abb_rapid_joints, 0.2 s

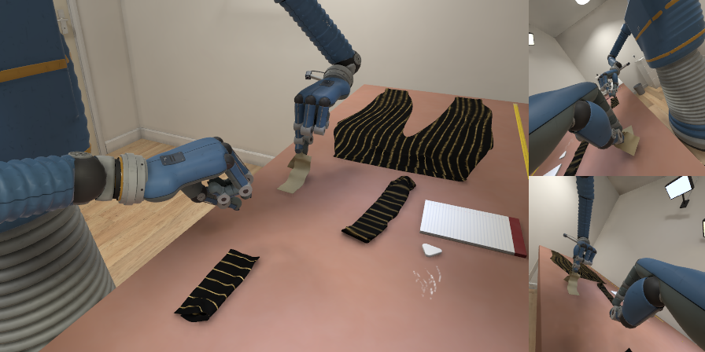R joints 66 26 74 109 -29 37 -76, 576 190 108, 33 54 -77, 53 57 63, 0, tips 27 60 197, 30 89 199, 11 70 107, -18 66 95. L joints 99 36 -13 53 -133 96 29, 575 537 95, -2 -42 -91, 3 91 -42, 0, tips 26 -59 200, 31 -82 200, 11 -72 101, -19 -69 90. Torso joints 298. Camera 952 -403 521, -42 78 -46, 88 47 0
T_ROB_R: MoveAbsJ [66.0,25.8,74.5,109.2,-28.6,36.5,-75.7], vmax, fine, tool0;
T_ROB_R: g_MoveTo 0.0;
T_ROB_R: Set_thumb [26.8,59.7,197.2];
T_ROB_R: Set_index [30.0,88.7,199.5];
T_ROB_R: Set_middle [10.7,69.7,107.5];
T_ROB_R: Set_ring [-18.5,65.8,95.2];
T_ROB_L: MoveAbsJ [99.3,36.4,-12.6,53.3,-132.8,96.3,28.7], vmax, fine, tool0;
T_ROB_L: g_MoveTo 0.0;
T_ROB_L: Set_thumb [25.7,-58.7,199.6];
T_ROB_L: Set_index [30.7,-82.4,199.9];
T_ROB_L: Set_middle [10.9,-71.7,101.2];
T_ROB_L: Set_ring [-19.3,-68.9,90.1];
Set_torso [297.7];

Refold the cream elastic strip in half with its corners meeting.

T_ROB_R: MoveAbsJ [63.4,16.9,77.0,102.6,-27.7,39.0,-74.0], vmax, fine, tool0;
T_ROB_R: Set_thumb [26.8,58.1,198.2];
T_ROB_R: Set_index [29.5,92.2,200.6];
T_ROB_R: Set_middle [10.7,69.6,115.3];
T_ROB_R: Set_ring [-18.5,64.7,104.9];
T_ROB_L: MoveAbsJ [97.9,36.9,-12.0,51.5,-132.5,97.4,28.7], vmax, fine, tool0;
T_ROB_L: Set_thumb [27.4,-79.3,193.4];
T_ROB_L: Set_index [33.1,-67.6,194.4];
T_ROB_L: Set_middle [11.0,-71.0,101.8];
T_ROB_L: Set_ring [-18.8,-68.5,90.4];
